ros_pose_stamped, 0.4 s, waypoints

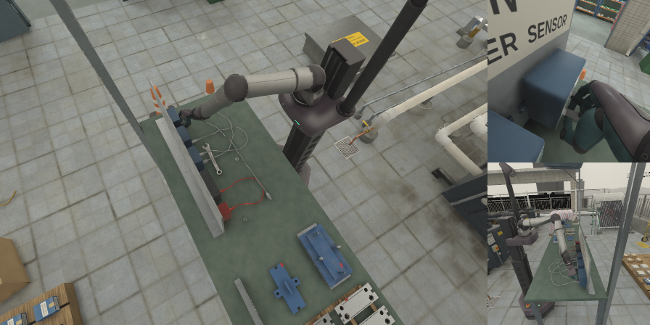R 586 -339 43, 39 0 -92, 8 -100 4, 5, tips 17 33 107, 18 62 109, 7 46 63, -11 43 56, -22 42 51. Base. Camera 732 508 1227, -25 -35 -90, -87 50 5
pose: {position: {x: 0.5864, y: -0.3390, z: 0.0426}, orientation: {x: 0.979, y: 0.042, z: 0.199, w: 0.010}}
gripper: {position: 0.0053}
thumb: {thumb_x: 0.0166, thumb_y: 0.0333, thumb_z: 0.1066}
index: {index_x: 0.0177, index_y: 0.0618, index_z: 0.1090}
middle: {middle_x: 0.0065, middle_y: 0.0455, middle_z: 0.0625}
ring: {ring_x: -0.0105, ring_y: 0.0432, ring_z: 0.0562}
little: {little_x: -0.0219, little_y: 0.0418, little_z: 0.0507}
base: {forward: 0.0000, left: 0.0000, turn_left: 0.000}

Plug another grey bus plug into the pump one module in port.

pose: {position: {x: 0.5567, y: -0.3395, z: 0.0392}, orientation: {x: 0.974, y: -0.046, z: 0.222, w: 0.025}}
gripper: {position: 0.0090}
thumb: {thumb_x: 0.0168, thumb_y: 0.0307, thumb_z: 0.1071}
index: {index_x: 0.0170, index_y: 0.0644, index_z: 0.1089}
middle: {middle_x: 0.0065, middle_y: 0.0455, middle_z: 0.0626}
ring: {ring_x: -0.0108, ring_y: 0.0433, ring_z: 0.0561}
little: {little_x: -0.0215, little_y: 0.0418, little_z: 0.0507}
base: {forward: 0.0001, left: 0.0000, turn_left: 0.000}
